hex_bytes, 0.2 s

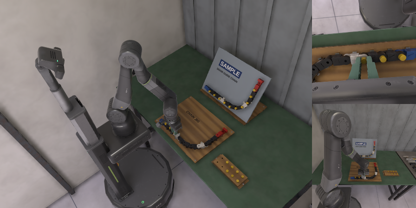R -94 1347 917, 0 100 0, -59 0 81, 13. Base. Camera 1393, -12 76 64, 99 15 0

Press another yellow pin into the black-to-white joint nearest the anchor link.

7FE8007F3800800800C47800800800
